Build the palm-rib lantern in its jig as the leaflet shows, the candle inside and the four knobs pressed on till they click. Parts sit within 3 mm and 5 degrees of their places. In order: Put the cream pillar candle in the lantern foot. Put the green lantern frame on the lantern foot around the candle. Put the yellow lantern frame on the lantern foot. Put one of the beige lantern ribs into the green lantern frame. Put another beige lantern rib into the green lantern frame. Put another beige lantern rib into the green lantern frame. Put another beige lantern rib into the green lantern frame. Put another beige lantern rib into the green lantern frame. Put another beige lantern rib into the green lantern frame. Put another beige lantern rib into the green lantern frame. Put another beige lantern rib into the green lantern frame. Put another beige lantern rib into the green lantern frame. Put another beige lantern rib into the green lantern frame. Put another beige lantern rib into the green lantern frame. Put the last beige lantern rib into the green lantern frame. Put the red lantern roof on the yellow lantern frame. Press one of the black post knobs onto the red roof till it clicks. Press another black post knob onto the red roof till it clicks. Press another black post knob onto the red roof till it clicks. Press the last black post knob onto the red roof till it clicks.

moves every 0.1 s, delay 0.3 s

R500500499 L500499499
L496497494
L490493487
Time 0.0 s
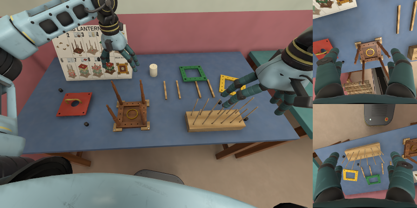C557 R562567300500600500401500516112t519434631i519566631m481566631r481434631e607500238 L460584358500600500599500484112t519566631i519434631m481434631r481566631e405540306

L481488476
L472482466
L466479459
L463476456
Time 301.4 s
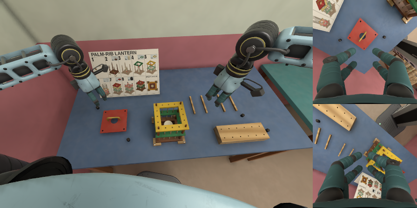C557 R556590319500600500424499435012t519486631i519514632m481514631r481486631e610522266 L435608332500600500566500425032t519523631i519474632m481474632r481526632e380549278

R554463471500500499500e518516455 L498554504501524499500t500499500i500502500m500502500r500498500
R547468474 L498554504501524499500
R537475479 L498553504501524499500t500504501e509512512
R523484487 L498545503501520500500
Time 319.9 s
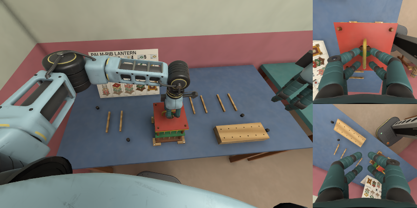C557 R588568303500600500424500435012t519486631i519514632m481514631r481486631e623530237 L514619323499600503510503401021t519519631i519481631m481482631r481518631e438557316

L444498481499479500500
L441512480499478500500
L442525480499478500500
L446537481498480500500
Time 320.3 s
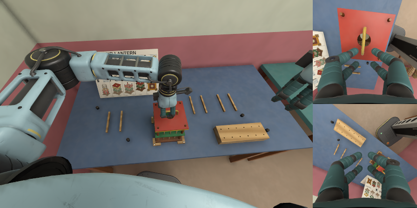C557 R588568303500600500424500435012t519486631i519514632m481514631r481486631e623530237 L505613320500600503521503402028t519522631i519478631m481478631r481522631e429554315

L450546482498481500500
L453552484499482500500
L455555484499483500500
L457556485499484500500
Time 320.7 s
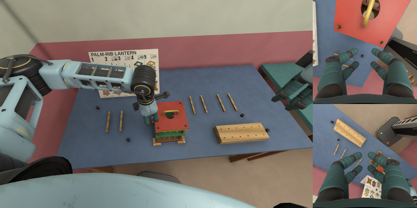C557 R588568303500600500424500435012t519486631i519514632m481514631r481486631e624530237 L487619314500600502544502410028t519522631i519478631m481478631r481522631e411557309

L457556485499485500500
L458556485500485500500
L459555485500485500500
L464547487500487500500
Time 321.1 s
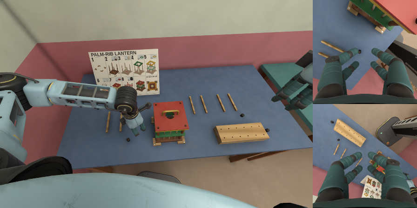C557 R588568303500600500424500435012t519486631i519514632m481514631r481486631e624530237 L472637309500600500561500421028t519522631i519478631m481478631r481522631e399563300

L472537489500490500500
L482522493501493500500
hold
hold
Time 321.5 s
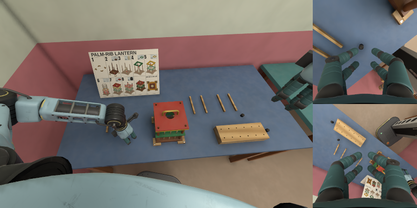C557 R588568303500600500424500435012t519486631i519514632m481514631r481486631e624530237 L459655304500600500573500432028t519522631i519478631m481478631r481522631e391567291

L499501499500500500500
L500500499
hold
hold
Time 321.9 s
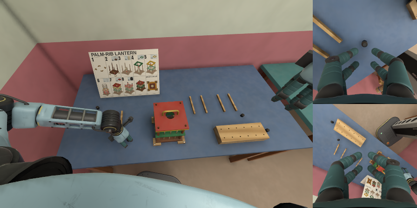C557 R588568303500600500424500435012t519486631i519514632m481514631r481486631e624530237 L455660303500600500578500437028t519522631i519478631m481478631r481522631e390568288

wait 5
L500500500
L501500500
hold
hold
hold
L499512500e505502505
L499524501
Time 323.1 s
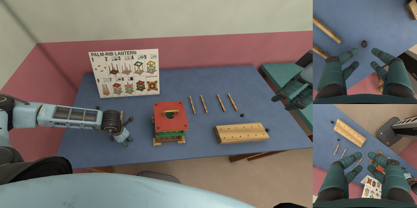C557 R588568303500600500424500435012t519486631i519514632m481514631r481486631e624530237 L455661303500600500577500437028t519522631i519478631m481478631r481522631e390568288

L499531501
L500530500
L500522499
L499515498
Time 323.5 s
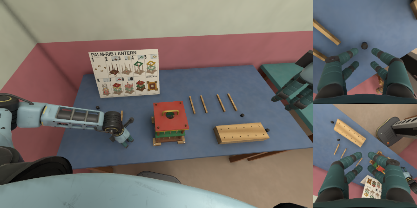C557 R588568303500600500424500435012t519486631i519514632m481514631r481486631e624530237 L455665303500600500577500437028t519522631i519478631m481478631r481522631e391569290

L499507499
hold
hold
hold
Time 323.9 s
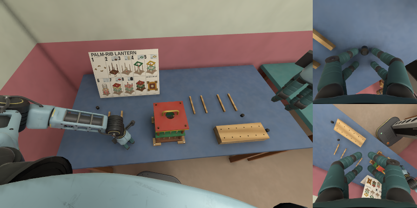C557 R588568303500600500424500435012t519486631i519514632m481514631r481486631e624530237 L455672303500600500577500437028t519522631i519478631m481478631r481522631e394573291

Lt500495500i500505500m500505500r500495500
hold
Lt500495500i500505500m500505500r500495500
Lt500495500i500505500m500505500r500495500
Lt500495500i500505500m500505500r500495500
Lt500497499i500505499m500505499r500495499
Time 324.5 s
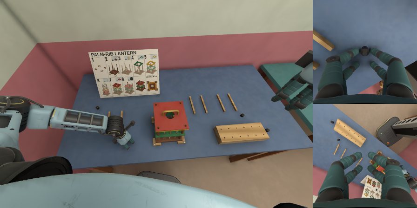C557 R588568303500600500424500435012t519486631i519514632m481514631r481486631e624530237 L455673303500600500577500437022t519519631i519481631m481481631r481519631e394573291

Li500505498
Lt500496498i500507497m500505498r500495498
Li500507498
hold
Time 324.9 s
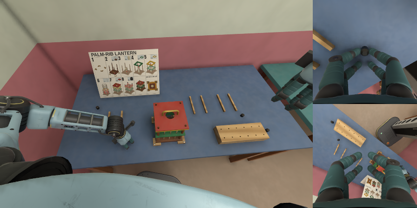C557 R588568303500600500424500435012t519486631i519514632m481514631r481486631e624530237 L455673303500600500577500437015t519515631i519483632m481486631r481514631e394573291

Lm500501500r500499500
hold
L500498499
L503489499500499500500
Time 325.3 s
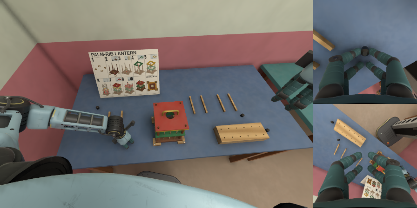C557 R588568303500600500424500435012t519486631i519514632m481514631r481486631e624530237 L455673303500600500577500437015t519515631i519484631m481490629r481510629e394573291

L508477499500498500500
L516461498500495500500
L524448498500493500500
L531440498500491500500
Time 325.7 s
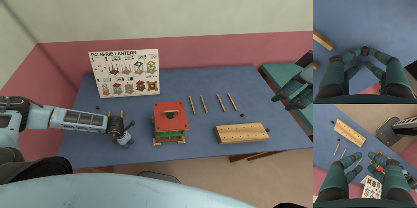C557 R588568303500600500424500435012t519486631i519514632m481514631r481486631e624530237 L455672303500600500577500437015t519515631i519484631m481490630r481510630e394573291

L536437498500490500500
L538438497500489500500
L539438497500489500500e523489525
L540439497499488500500
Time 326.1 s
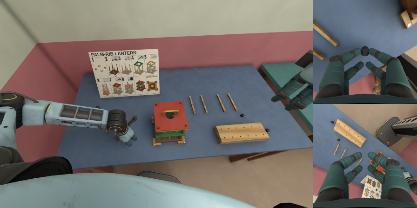C557 R588568303500600500424500435012t519486631i519514632m481514631r481486631e624530237 L462657303500600500582500442015t519515631i519484631m481490630r481510630e394569292

L542440497499488500500
L547447496499486500500
L552455496500485501500
L560469496500482500500
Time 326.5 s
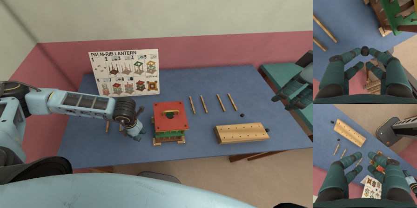C557 R588568303500600500424500435012t519486631i519514632m481514631r481486631e624530237 L475637303501600501588500453015t519515631i519484631m481490630r481510630e400566299

L566481495500481500500
L571491495500479500500
L572495495500479499500
L572498495500479499500
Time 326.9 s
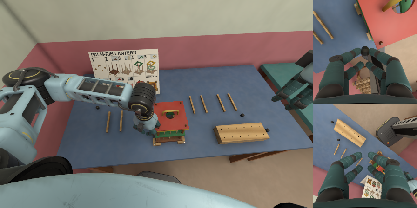C557 R588568303500600500424500435012t519486631i519514632m481514631r481486631e624530237 L491622302500600500595500468015t519515631i519484631m481490630r481510630e415564309

L568500495501480499500
L558501495501483499500
L544501496501487498500
L526501498501492498500
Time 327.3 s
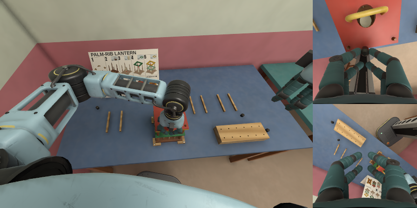C557 R588568303500600500424500435012t519486631i519514632m481514631r481486631e623530237 L514619301499600500600501492015t519515631i519484631m481490630r481510630e439567314

L512501499
hold
L500500499500499499500
hold
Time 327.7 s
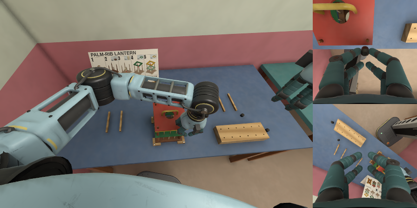C557 R588568303500600500424500435012t519486631i519514632m481514631r481486631e623530237 L530620300499600500600501508015t519515631i519484631m481490630r481510630e455567312

hold
hold
hold
hold
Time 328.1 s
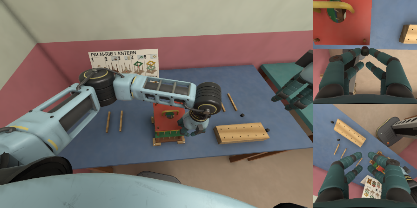C557 R588568303500600500424500435012t519486631i519514632m481514631r481486631e623530237 L532620300500600500600500510015t519515631i519484631m481490630r481510630e456567312

hold
hold
L498499499
hold
hold
L498500500
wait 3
L498501506t500495499i500509497m500502499r500498499
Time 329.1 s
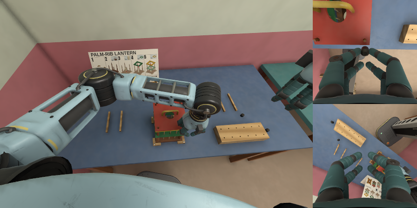C557 R588568303500600500424500435012t519486631i519514632m481514631r481486631e623530237 L532620300500600500600500510015t519515631i519484631m481490630r481510630e456567312

L497503512t500492498i500514495m500507497r500493497
L496504514t500489496i500518492m500511495r500489495
L496504512
L497503507i500517493m500507497r500493497
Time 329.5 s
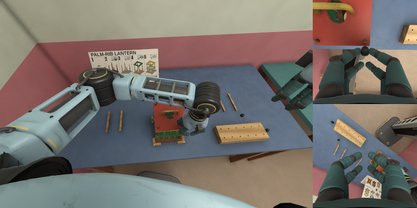C557 R588568303500600500424500435012t519486631i519514632m481514631r481486631e623530237 L532620301500600500600500510014t519515631i519485631m481491629r481509629e456568312

Lt500491497i500515494m500506498r500494498
L499502500m500505498r500495498
L499503499
L499504499t500492497i500514494m500504498r500496498
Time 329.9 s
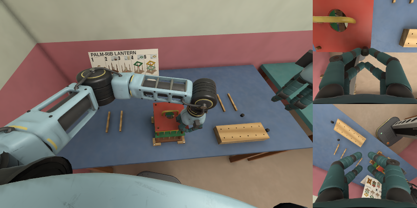C557 R588568303500600500424500435012t519486631i519514632m481514631r481486631e623530237 L531622305500600500600500510013t519515631i519485631m481494628r481506628e454568312

L499504499i500513494
Lt500492498i500513495m500503499r500497499
Li500512495
hold
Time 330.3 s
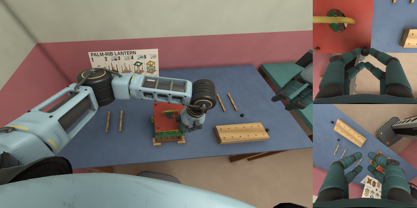C557 R588568303500600500424500435012t519486631i519514632m481514631r481486631e623530237 L531623305500600500600500510013t519515631i519485631m481494628r481506628e454568312

hold
L498501499t500493497i500510496m500501499r500499499
L498503499t500494498i500509497m500500499r500500499
L498505499t500495498i500508497m500499500r500501500
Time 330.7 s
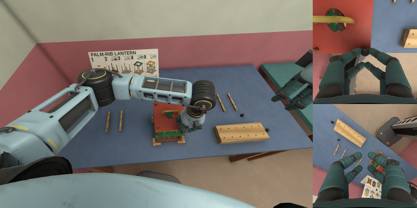C557 R588568303500600500424500435012t519486631i519514632m481514631r481486631e623530237 L531623305500600500600500510013t519515632i519486631m481493629r481507629e454568312

L499506500t500494498m500501500r500499500
L499508500t500492497i500511496m500503499r500497499
L499509500t500490497i500513495m500505498r500495498
L498508499t500491497
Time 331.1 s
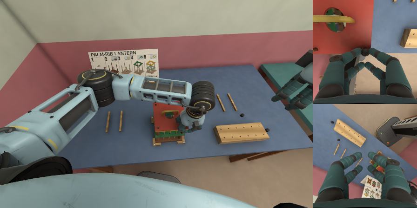C557 R588568303500600500424500435012t519486631i519514632m481514631r481486631e623530237 L531624305500600500600500510014t519516631i519485631m481492629r481507628e454569312

hold
L499499498t500493498i500510497r500497499
L499495499
L499493499
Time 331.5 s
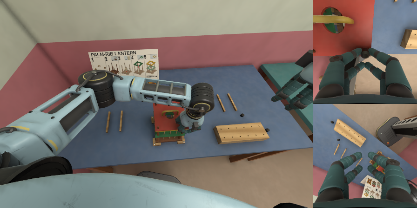C557 R588568303500600500424500435012t519486631i519514632m481514631r481486631e623530237 L531626306500600500600500510011t519514631i519487630m481493628r481507628e455569312

L499492499t500494498i500510496m500502499r500498499
Lt500496499i500506498m500498501r500501501
Lt500497499i500505498m500497501r500503501
hold
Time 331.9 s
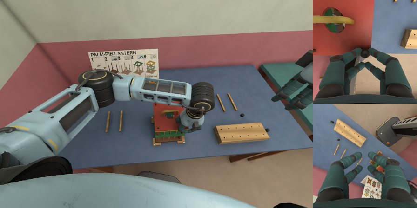C557 R588568303500600500424500435012t519486631i519514632m481514631r481486631e623530237 L531625305500600500600500510011t519514631i519486631m481494628r481507629e454569311

hold
Lt500497499i500504499
Lt500499500i500501500m500501500r500499500
Lt500501500i500499500m500499500r500500499
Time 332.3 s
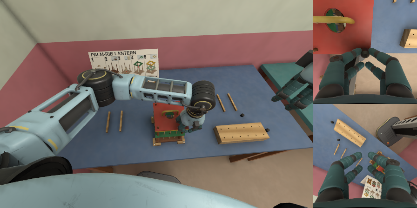C557 R588568303500600500424500435012t519486631i519514632m481514631r481486631e623530237 L531624305500600500600500510012t519515631i519486631m481491629r481509629e454568312

Lt500504500i500497500m500497500r500502500
Lt500505500i500495500m500495500r500505500
Lt500508500i500492500m500490501r500511501
Lt500505500i500495500m500490502
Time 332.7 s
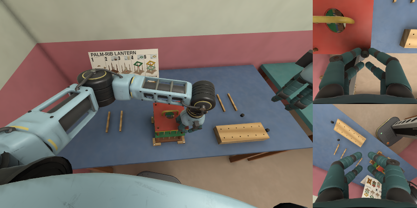C557 R588568303500600500424500435012t519486631i519514632m481514631r481486631e623530237 L531624305500600500600500510015t519515631i519484631m481491629r481509629e454568312

Lt500502500r500508502
Lm500495501r500505501
hold
hold
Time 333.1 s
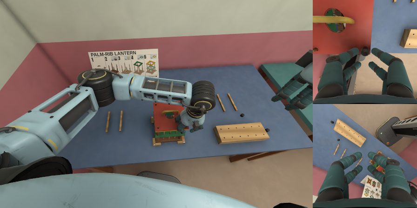C557 R588568303500600500424500435012t519486631i519514632m481514631r481486631e623530237 L531624305500600500600500510028t519523631i519478631m481482630r481518630e454568312

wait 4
L499501497
L499503495
hold
hold
hold
